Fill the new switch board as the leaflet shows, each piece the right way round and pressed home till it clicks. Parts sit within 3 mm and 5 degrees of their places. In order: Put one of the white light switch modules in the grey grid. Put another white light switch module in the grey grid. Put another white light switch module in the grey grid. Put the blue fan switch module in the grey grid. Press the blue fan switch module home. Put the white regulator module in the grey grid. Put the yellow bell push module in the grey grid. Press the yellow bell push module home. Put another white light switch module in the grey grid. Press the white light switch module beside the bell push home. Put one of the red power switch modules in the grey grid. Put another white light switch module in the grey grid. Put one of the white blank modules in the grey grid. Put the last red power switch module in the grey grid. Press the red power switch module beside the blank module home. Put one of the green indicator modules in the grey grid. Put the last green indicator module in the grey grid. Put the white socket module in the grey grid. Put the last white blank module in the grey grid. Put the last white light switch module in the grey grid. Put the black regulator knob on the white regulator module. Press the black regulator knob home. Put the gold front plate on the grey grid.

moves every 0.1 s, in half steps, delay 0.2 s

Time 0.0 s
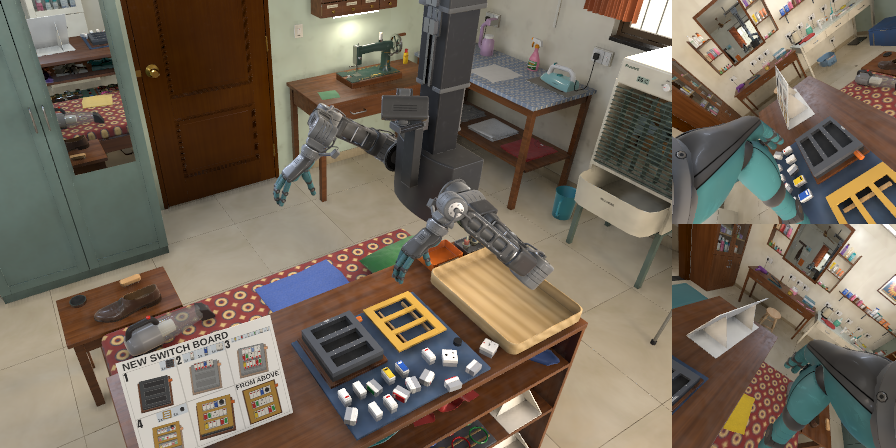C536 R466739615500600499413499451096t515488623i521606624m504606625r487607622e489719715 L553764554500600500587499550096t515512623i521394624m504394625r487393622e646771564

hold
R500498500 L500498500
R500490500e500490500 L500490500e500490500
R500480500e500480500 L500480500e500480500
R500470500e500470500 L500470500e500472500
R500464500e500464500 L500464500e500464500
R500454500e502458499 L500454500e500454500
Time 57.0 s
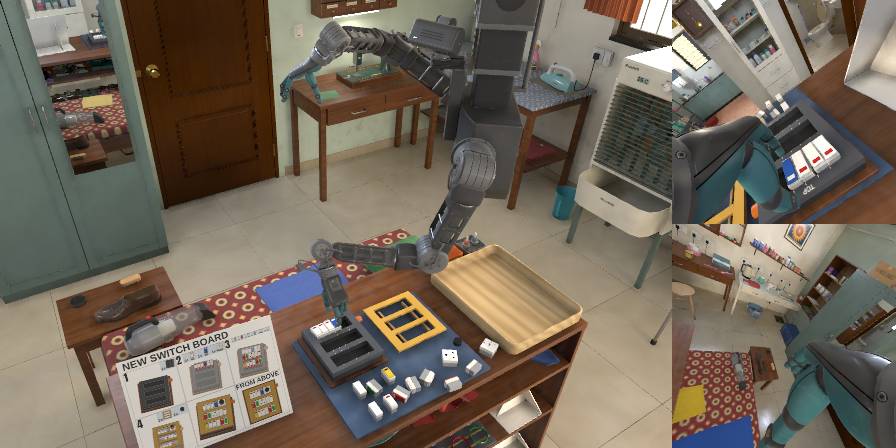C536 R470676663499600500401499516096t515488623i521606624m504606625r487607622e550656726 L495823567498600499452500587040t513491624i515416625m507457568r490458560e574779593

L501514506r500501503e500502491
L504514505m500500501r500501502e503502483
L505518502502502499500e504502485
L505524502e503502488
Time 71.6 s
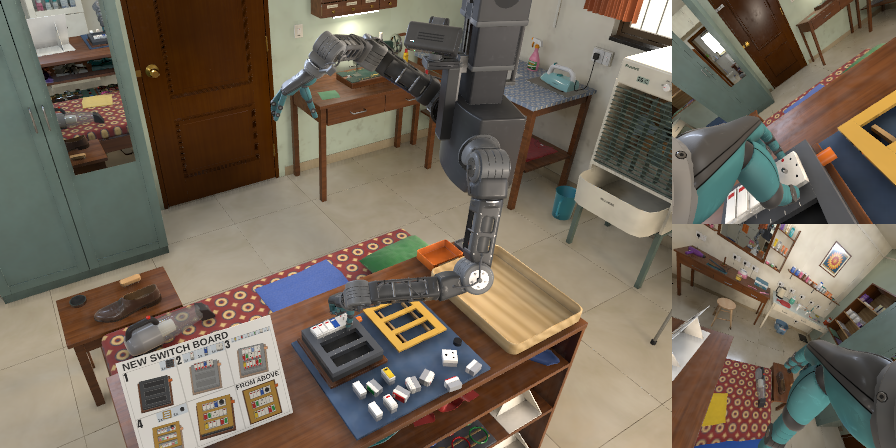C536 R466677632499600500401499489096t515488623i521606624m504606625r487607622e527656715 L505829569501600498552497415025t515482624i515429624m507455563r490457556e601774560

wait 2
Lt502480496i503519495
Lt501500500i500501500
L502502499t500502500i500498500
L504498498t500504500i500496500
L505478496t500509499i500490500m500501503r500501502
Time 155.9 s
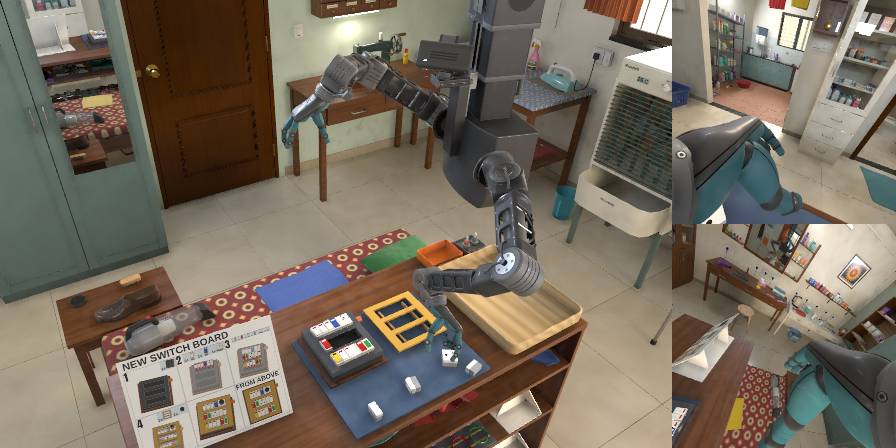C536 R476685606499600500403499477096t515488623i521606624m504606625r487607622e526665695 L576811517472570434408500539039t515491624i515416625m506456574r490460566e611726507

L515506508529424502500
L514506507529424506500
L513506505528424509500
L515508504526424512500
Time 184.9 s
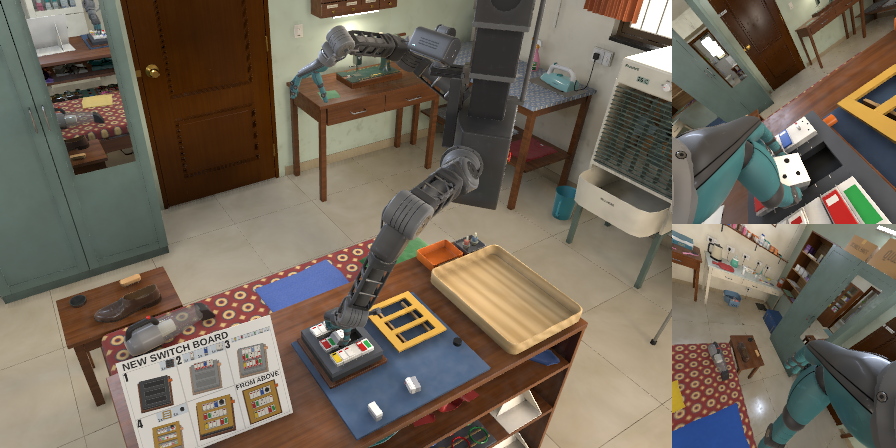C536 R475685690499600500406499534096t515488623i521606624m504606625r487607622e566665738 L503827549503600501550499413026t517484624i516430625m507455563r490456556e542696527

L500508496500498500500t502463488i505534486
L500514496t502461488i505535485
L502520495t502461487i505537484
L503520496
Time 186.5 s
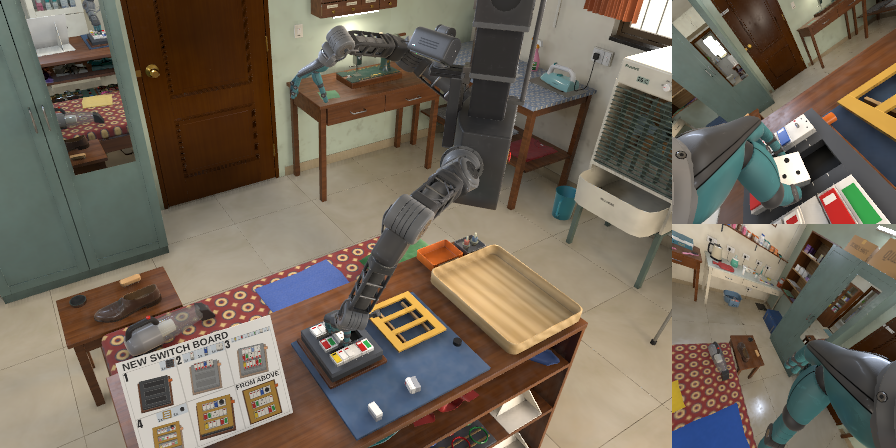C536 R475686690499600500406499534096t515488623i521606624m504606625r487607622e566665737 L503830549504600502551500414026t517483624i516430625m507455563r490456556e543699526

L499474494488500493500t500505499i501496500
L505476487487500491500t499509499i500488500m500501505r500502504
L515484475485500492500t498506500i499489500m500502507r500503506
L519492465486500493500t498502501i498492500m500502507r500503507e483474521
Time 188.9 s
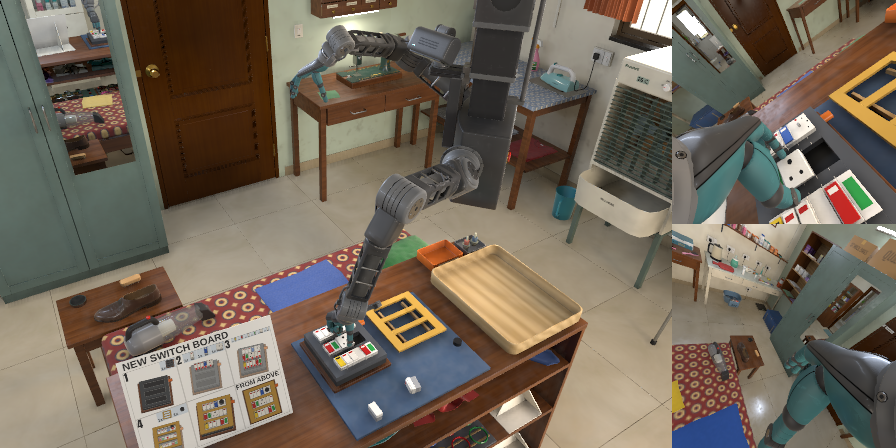C536 R475685689499600500406499534096t515488623i521606624m504606625r487607622e566665737 L506822543507599491550489414026t515481625i516424626m506457574r490460566e540688530

L496510524511500510500t500499499i500506499
Lt500494498i501515498m500500498r500500498
Lt500496500i500510500m499500500r500500501
Lt500498501i500505501r500500501
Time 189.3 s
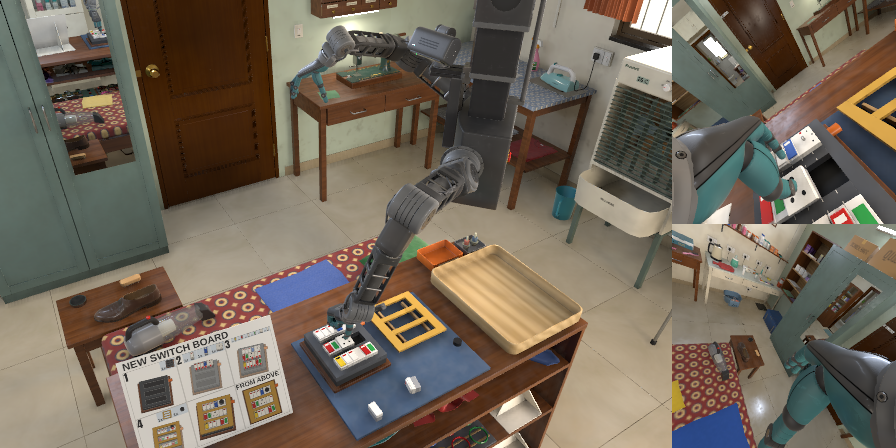C536 R475686690499600500406499534096t515488623i521606624m504606625r487607622e566665737 L505823549500600500551500414018t515474624i515426625m506457574r490460566e545691526

Lt500499501i500502501m500500501
Lt500498499i500503499
Lt501489497i501511497m500500498r500500498
Lt500496499i500505499m500499500r500500499
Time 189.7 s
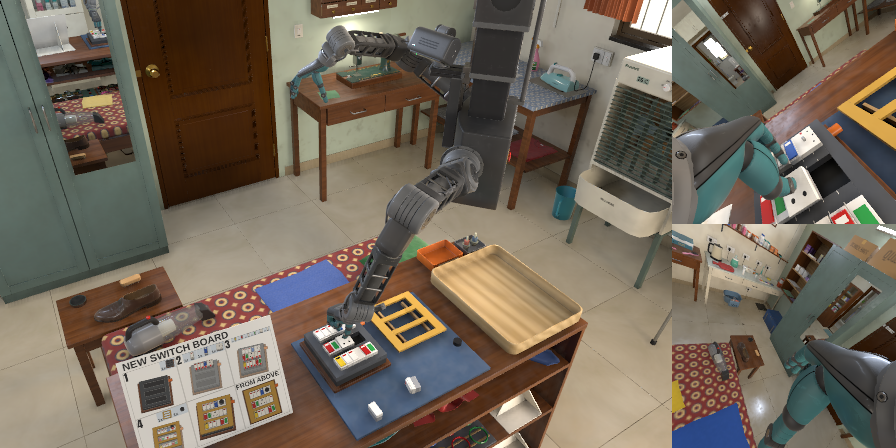C536 R475685690499600500406499534096t515488623i521606624m504606625r487607622e566665737 L505823549500600500551500414011t515471625i515434626m506457574r490460566e545691526

Lt501492498i501509498m500500498r500500498
Lt501488496i502513496m500500497r500500497
Lt499506502i499495502m500500501r500500501
hold
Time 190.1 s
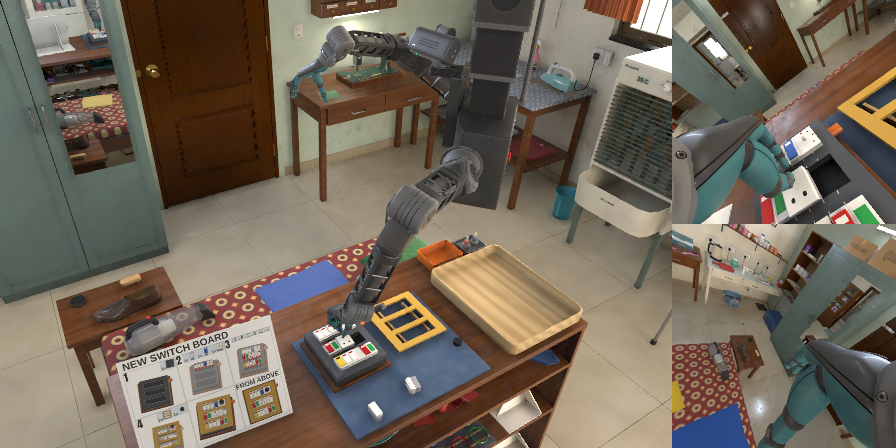C536 R475685690499600500406499534096t515488623i521606624m504606625r487607622e566665737 L505823549500600500551500414000t516460621i517446622m506457571r490460564e545691526

Lr500500503
Lm500500501
Li500499500
hold
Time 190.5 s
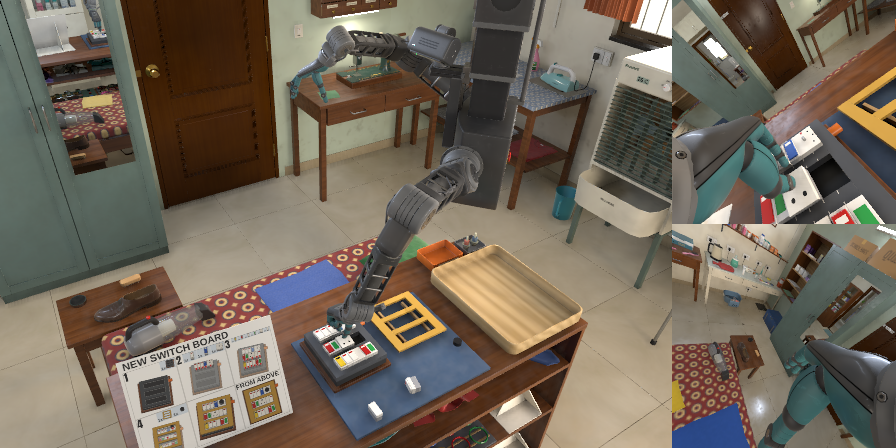C536 R475685690499600500406499534096t515488623i521606624m504606625r487607622e566665737 L505823549500600500551500414008t515469625i515437626m506456574r490460566e545691526

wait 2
L504494494
L507490488500498500500
L509492482499498498500
L511498481
L509508487
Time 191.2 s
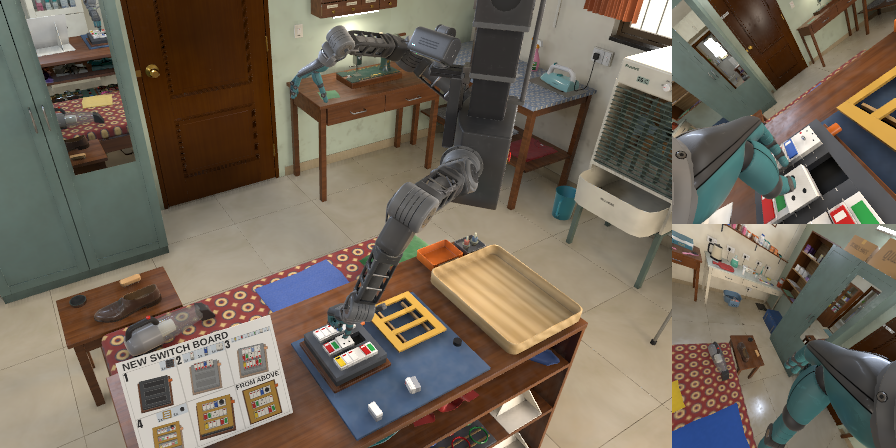C536 R475685690499600500406499534096t515488623i521606624m504606625r487607622e566665737 L506821547500600500552500414008t515470625i515437626m506456574r490460566e545690527

L505516496
L503520501
L502520499
L504522498499500498500
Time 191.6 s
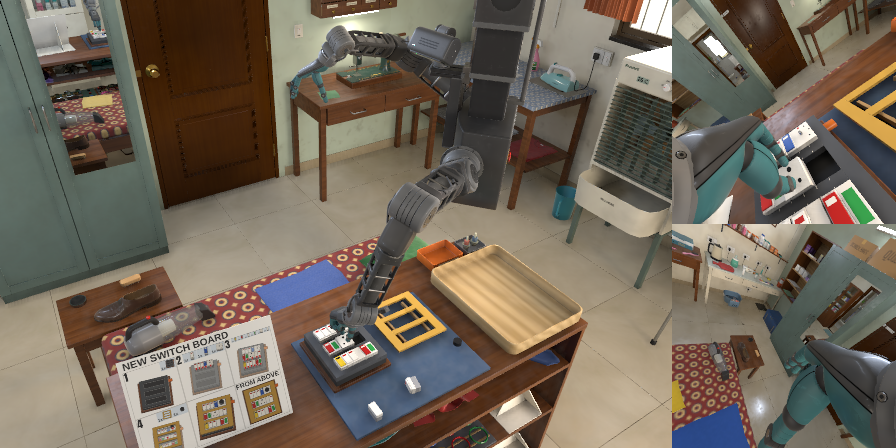C536 R475685690499600500406499534096t515488623i521606624m504606625r487607622e566665737 L507823545501600500552499414008t515470625i515437626m506456574r490460566e546691526

L505524497
L505526496
L505524496
L508524498i499500500
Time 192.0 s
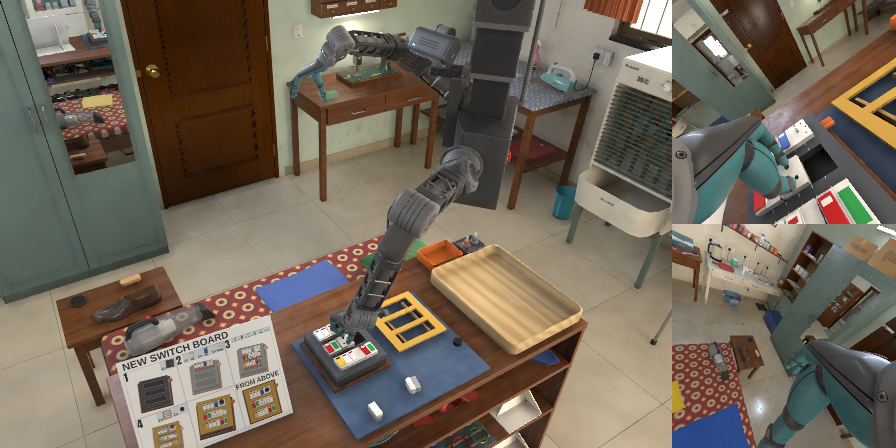C536 R475685689499600500406499534096t515488623i521606624m504606625r487607622e566665738 L507826545501600500551499414008t515470625i515436626m506456574r490460566e546695525

L508522498
L505506497
L504490498
L499480498
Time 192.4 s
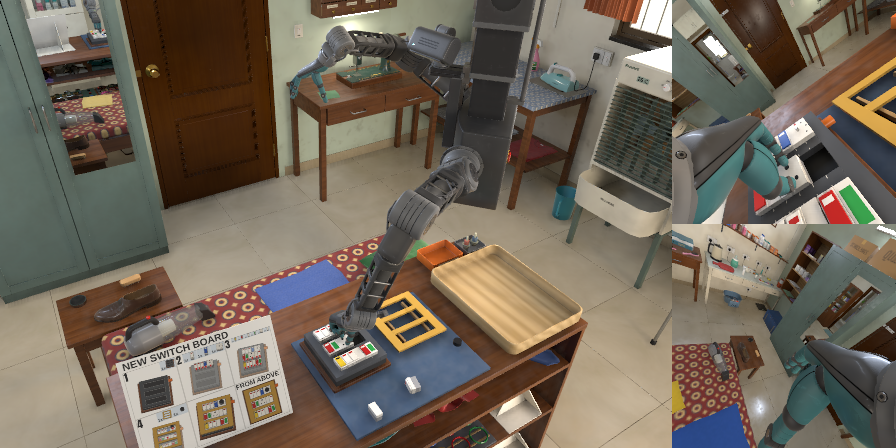C536 R475686689499600500406499534096t515488623i521606624m504606625r487607622e566665738 L507826545501600500551499414009t515470625i515437625m506456574r490460566e546695525

L497476499
L498486501
hold
hold
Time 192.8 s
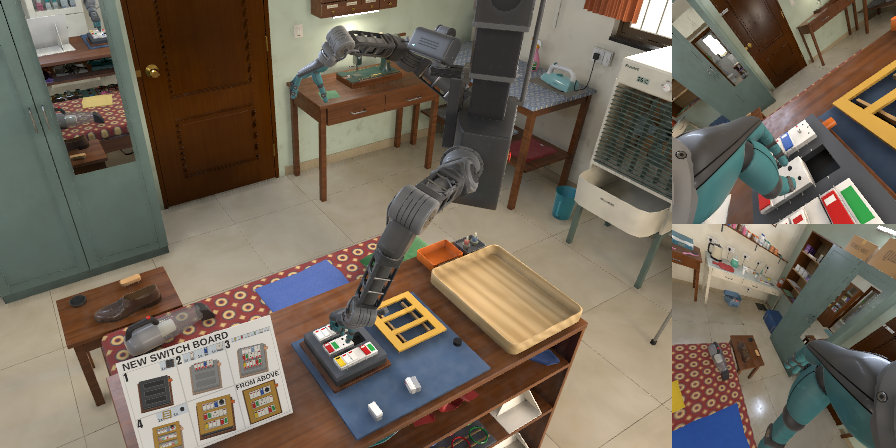C536 R475685689499600500406499534096t515488623i521606624m504606625r487607622e566665737 L507823545502600499552499414008t515470625i515436626m506456574r490460566e545691526

L505486487t500505500i500495500
L512474470t500517500i500483500
L524478438501500502500t500519500i500481500e501480506
L535494406501502502500
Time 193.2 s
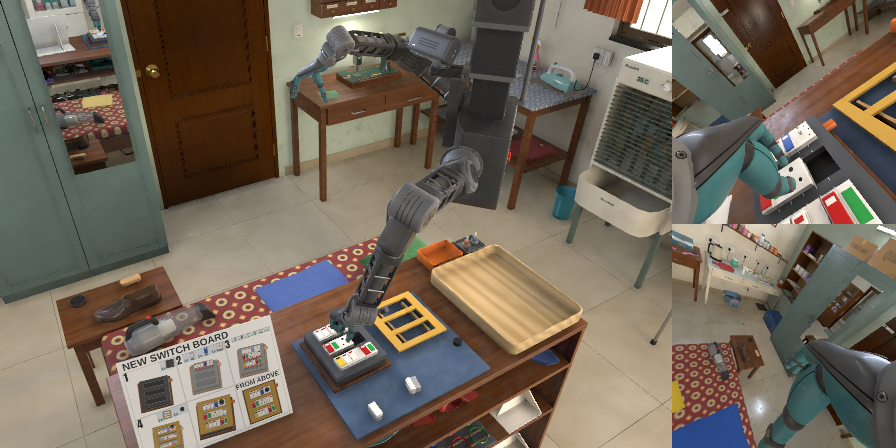C536 R475685690499600500406499534096t515488623i521606624m504606625r487607622e566665737 L507822544502600499552499414010t515471625i515436626m506456574r490460566e545690526

L545508386
L546512383498502501500
L546518383i500499500
L545522384498502501500
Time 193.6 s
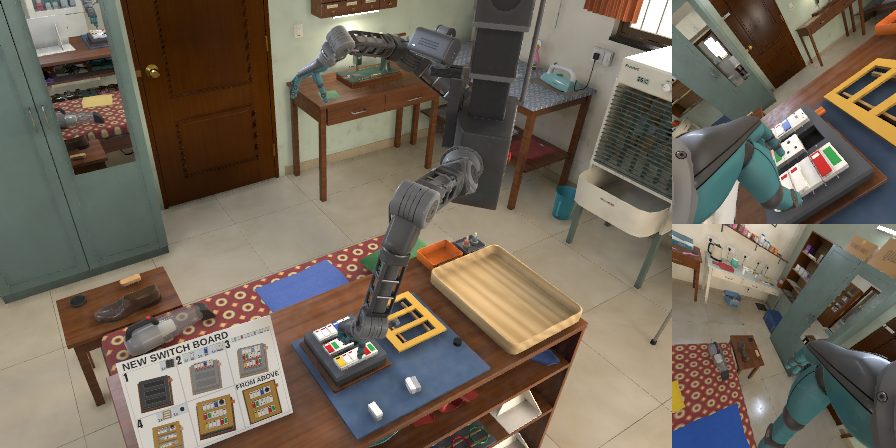C536 R475685690499600500406499534096t515488623i521606624m504606625r487607622e566665737 L515820523501600500551500414038t515489625i515417626m506456574r490460566e547691525

L544526388
L540528397
L531528421
L521524446
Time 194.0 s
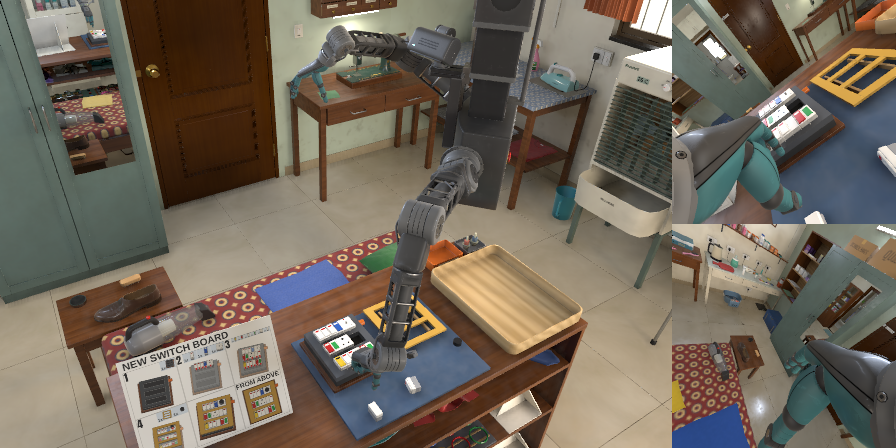C536 R475685690499600500406499534096t515488623i521606624m504606625r487607622e566665737 L524823502500600499550499413039t515490625i515416626m506456574r490460566e551700521

L510514473498500501500
hold
L497500499
hold
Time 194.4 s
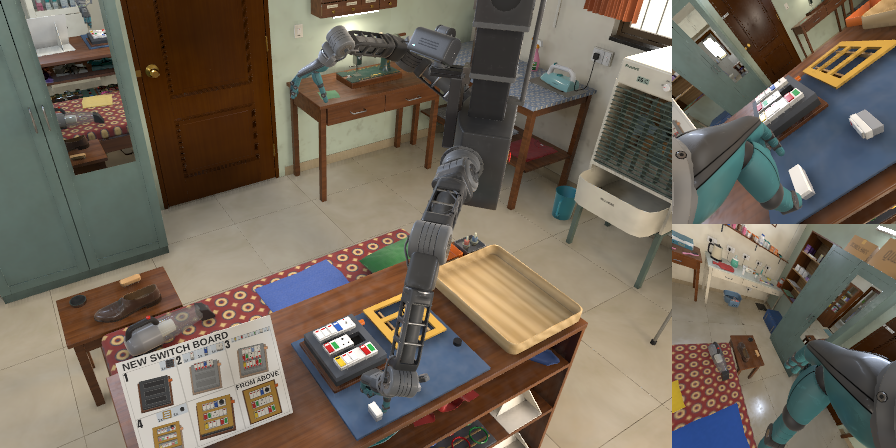C536 R475686690499600500406499534096t515488623i521606624m504606625r487607622e566665737 L529828489500600499550499413039t515490625i515416626m506456574r490460566e557711518

hold
hold
hold
L498528501501500497500
L497554499502498495500
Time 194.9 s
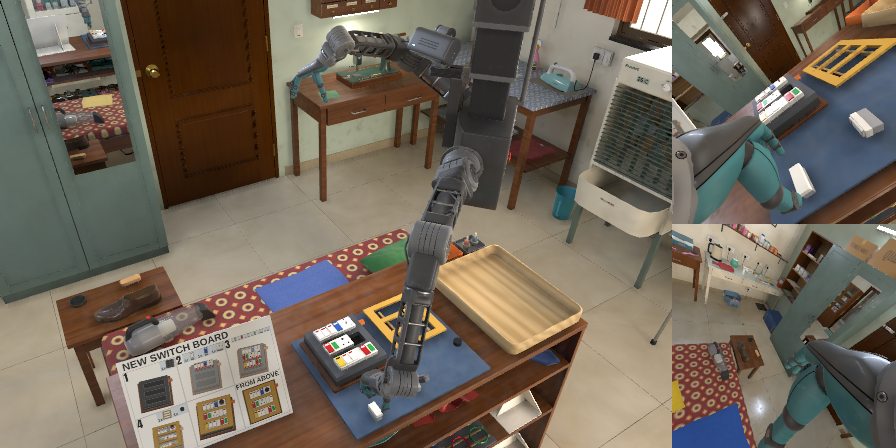C536 R475685690499600500406499534096t515488623i521606624m504606625r487607622e566665737 L528828489500600499550499413039t515490625i515416626m506456574r490460566e557711518

L500554500
L500532500
L497514499
hold
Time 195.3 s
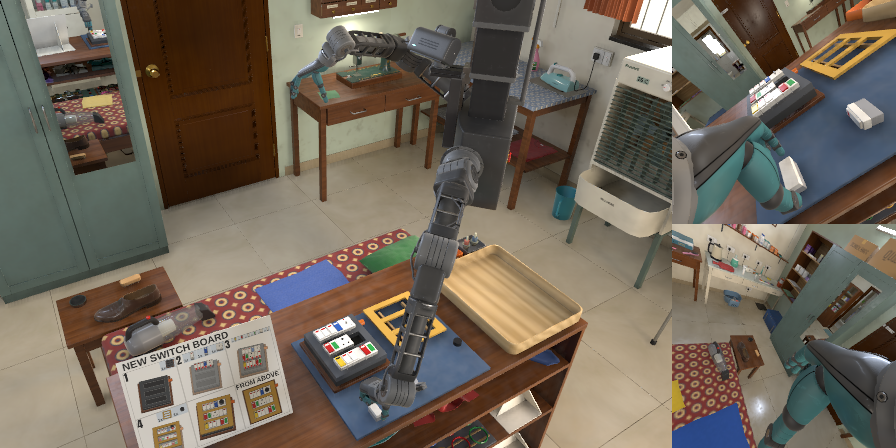C536 R475685690499600500406499534096t515488623i521606624m504606625r487607622e566665737 L528837489502600500550499414039t515490625i515416626m506456574r490460566e562722517

hold
hold
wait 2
Lt500489500i500512500
hold
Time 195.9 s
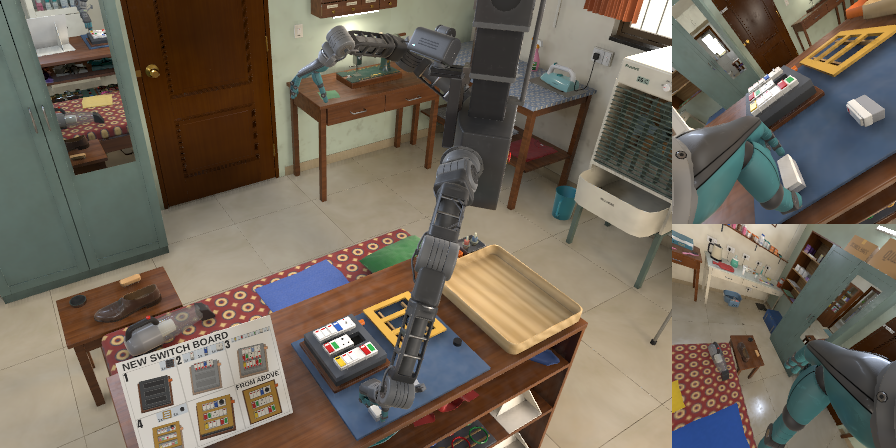C536 R475685690499600500406499534096t515488623i521606624m504606625r487607622e566665737 L528838489502600500550499414039t515490625i515416626m506456574r490460566e562723517

Lt500490500i500512500
Lt500501499i500502499
Lt501494498i501509498m500500499r500500499
Lt502485497i502516496m500500497r500500497
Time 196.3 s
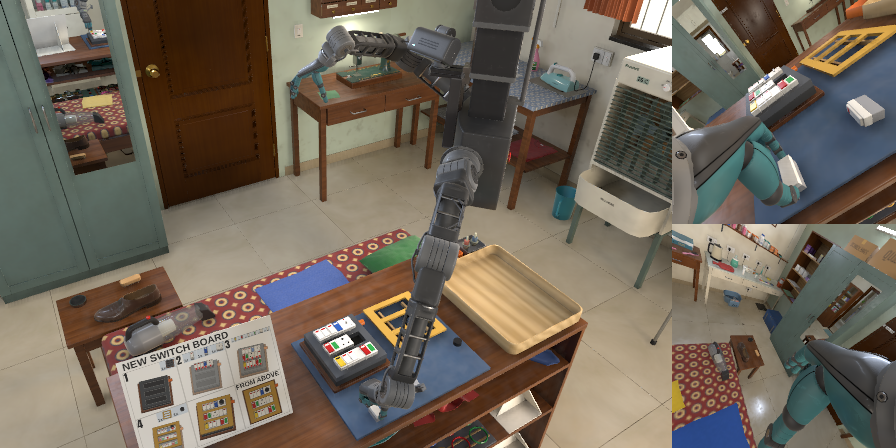C536 R475685690499600500406499534096t515488623i521606624m504606625r487607622e566665737 L528838489502600500550499414026t514482625i515425626m506457574r490460566e562723517

Lt502479496i503519496
Li502519496m500500497r500500497
L499484503t501479496i502519496m500500497r500500497
L499458507i502520495m500500497
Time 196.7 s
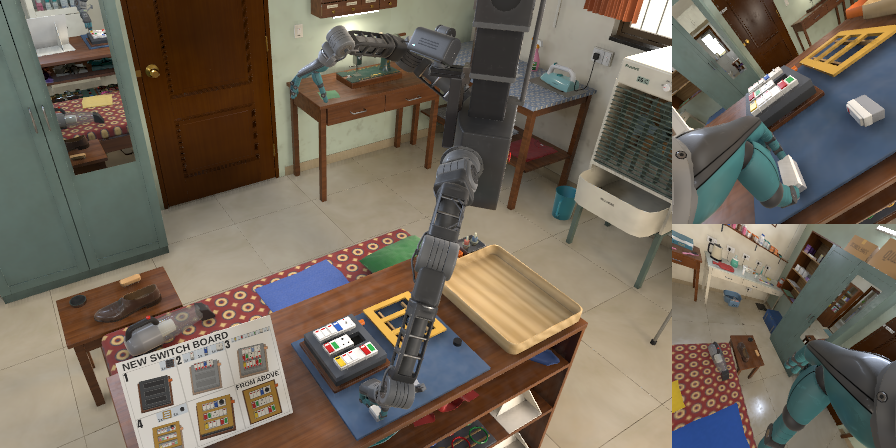C536 R475685690499600500406499534096t515488623i521606624m504606625r487607622e566665737 L528838489502600500550499414025t515482624i516428625m506456571r490460563e562723517

L490436529m500500497r500500497
L482424568
L478428603t502480496m500500497r500499497
L475440620501500502500
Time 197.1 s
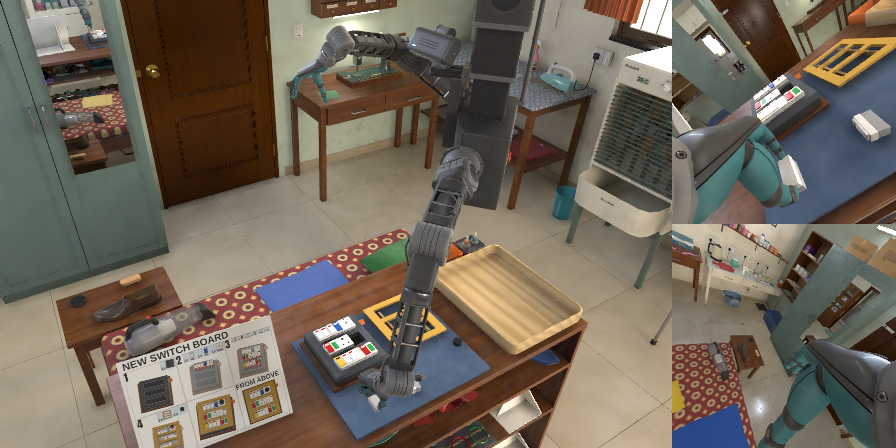C536 R475686689499600500406499534096t515488623i521606624m504606625r487607622e566665737 L527828494502600499550498414025t515482624i515427625m506456567r490459560e557712518

L473456630m500500497r500499498e469414537
L471468635503498501500e479428534
L469480636m500499498r500499499
L472492633503500501500
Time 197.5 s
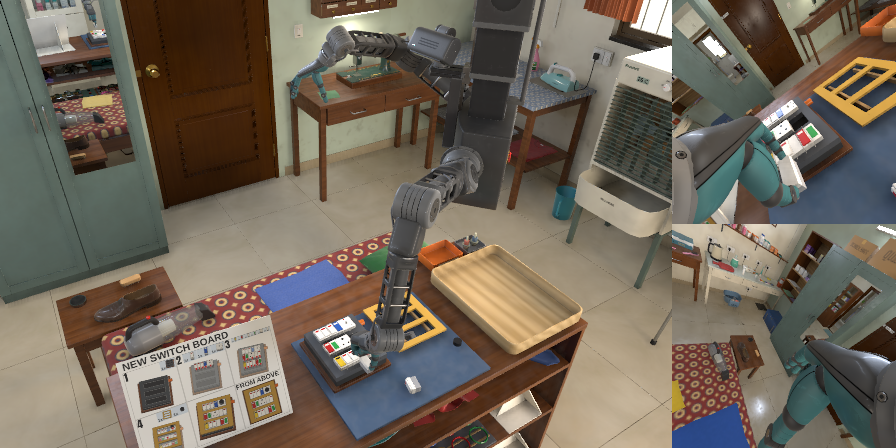C536 R475685690499600500406499534096t515488623i521606624m504606625r487607622e566665737 L520816523501600499551499414025t515482624i515428625m506456564r490458557e546685528

L476502613
L480510585
L488512550
L497508521
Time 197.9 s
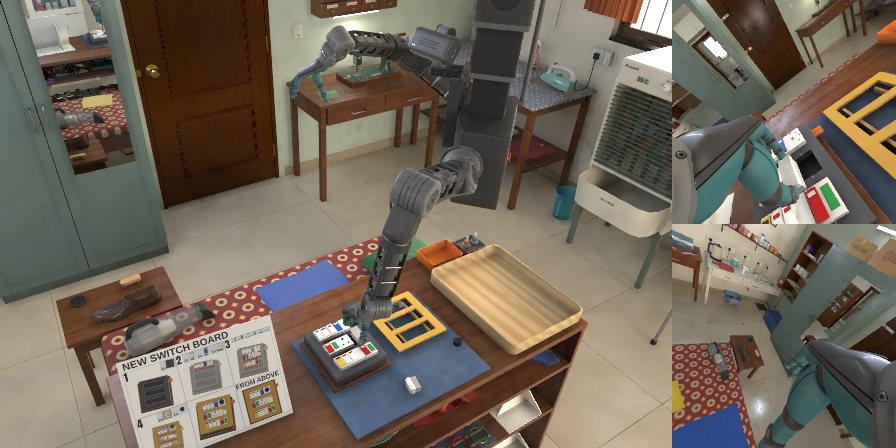C536 R475685690499600500406499534096t515488623i521606624m504606625r487607622e566665737 L515816546500600499551499414025t515482624i515428625m506455563r490457556e546682529

L500502504
hold
hold
hold
hold
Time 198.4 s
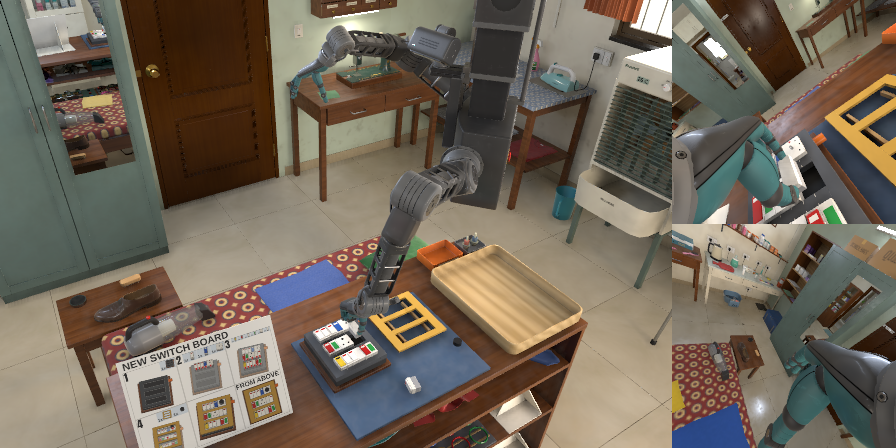C536 R475685690499600500406499534096t515488623i521606624m504606625r487607622e566665737 L514817549500600500551500414025t515482624i515428625m506455563r490457556e547683528

hold
L498510501496498497500
L495518504490496494500
L496522506488498493500
L497522504488500494500
L498522501491500495500
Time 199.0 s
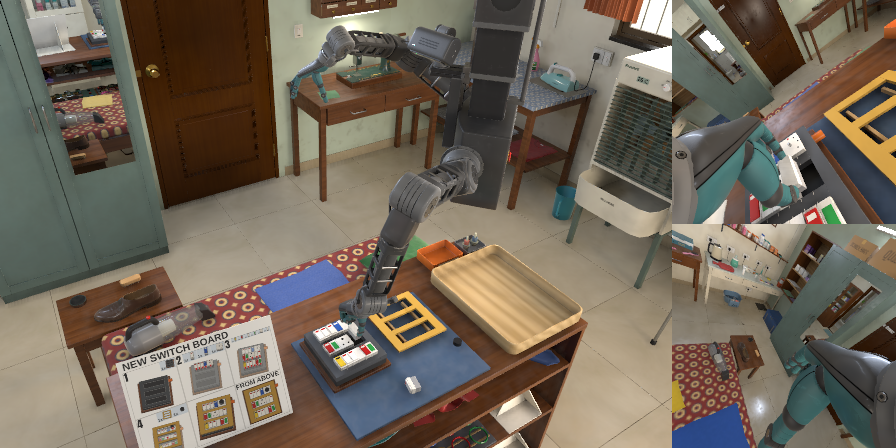C536 R475685690499600500406499534096t515488623i521606624m504606625r487607622e566665737 L514820550504600494552493415025t515482624i515428625m506455563r490457556e545685528

L496520502496500495500
L495514504
L495510504
L500508500504500505500
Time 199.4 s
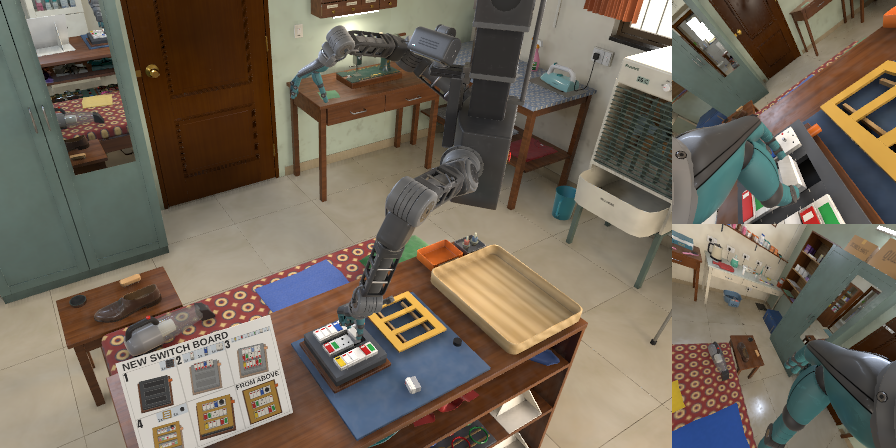C536 R475685690499600500406499534096t515488623i521606624m504606625r487607622e566665737 L514824550507599490552488415025t515482624i515428625m506455563r490457556e544687528

L502508495510500506500
L506510493512500507500
L505510496510500506500
L505508496506498504500
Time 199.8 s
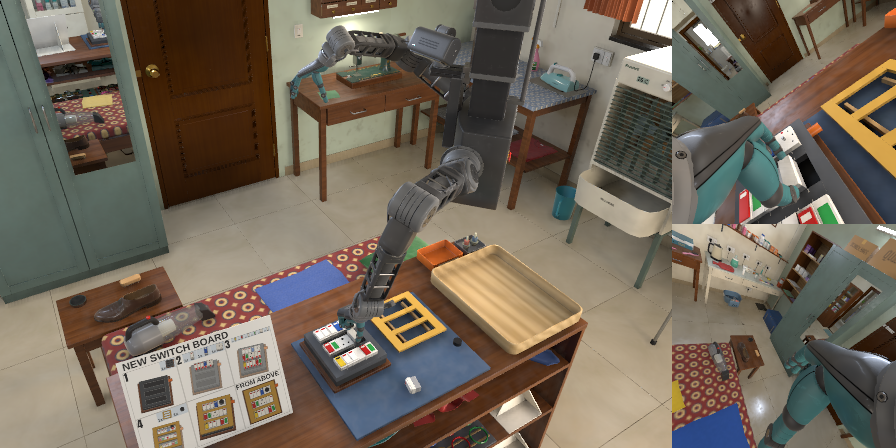C536 R475686690499600500406499534096t515488623i521606624m504606625r487607622e566665737 L513826550504600495552494415025t515482624i515427625m506455563r490457556e545690526

hold
L504506498500500500500
hold
Lt503475494i502524493
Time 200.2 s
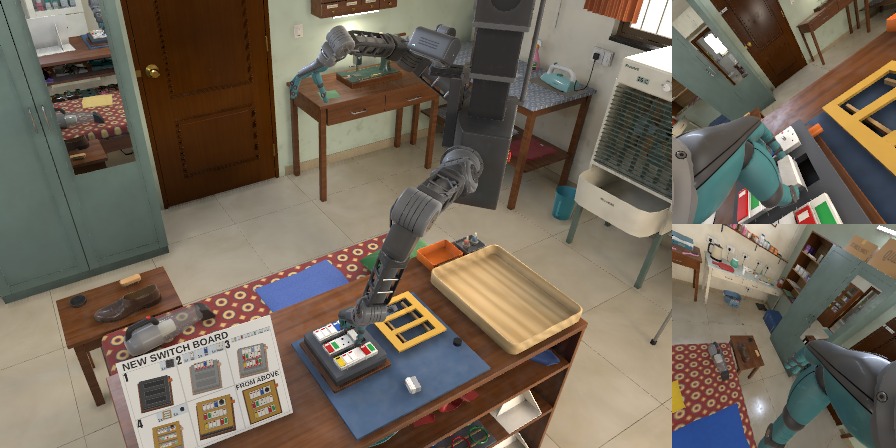C536 R475685690499600500406499534096t515488623i521606624m504606625r487607622e566665738 L514827549501600499553499415025t515482624i515427625m506455563r490457556e547693525

L501508497500498500500t505464488i505534487
L500514496t505463487i506536486
L501520497499496498500t504461487i507538485r500499499
L504522498t504462487
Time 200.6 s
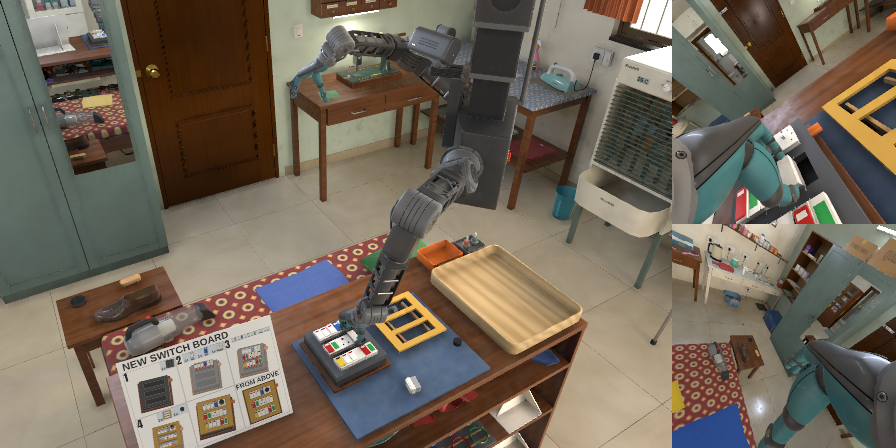C536 R475685690499600500406499534096t515488623i521606624m504606625r487607622e566665738 L514828549501600499553499415024t515481624i514428625m506455563r490457556e547693524

L504522498
L506520499
L505518497497498499500
L505516497
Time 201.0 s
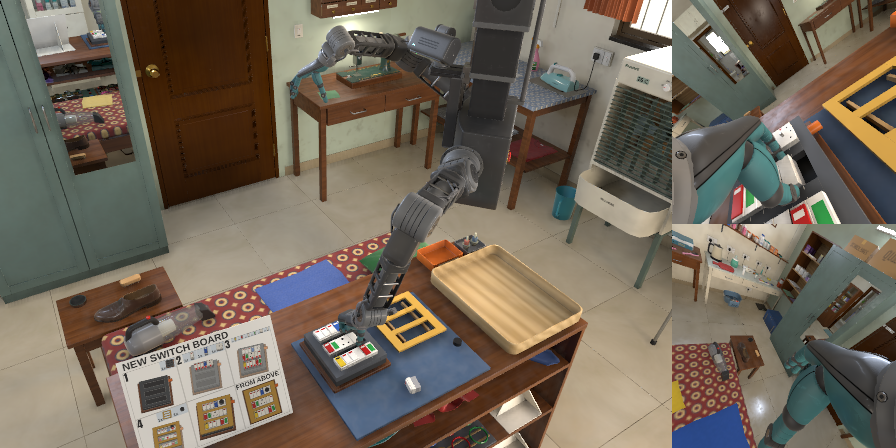C536 R475685689499600500406499534096t515488623i521606624m504606625r487607622e566665738 L513829549501600500554499416024t515481624i515428625m506455563r490457555e548696523

L504510498497500499500
L502504499497502499500
hold
L502504499
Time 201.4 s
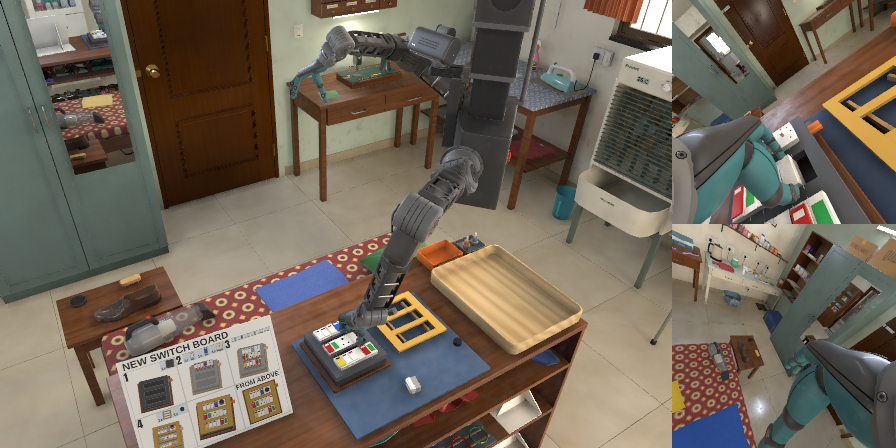C536 R475686690499600500406499534096t515488623i521606624m504606625r487607622e566665738 L513829549501600499554499416024t515481624i515428625m506455563r490457555e548696523

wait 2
L502502499t501480496i503520495
Lt500499500i500501500
L502500499t500502500i500498500
L501496497t500504500i500496500
L501478497t500510500i500491500m500501503r500501502
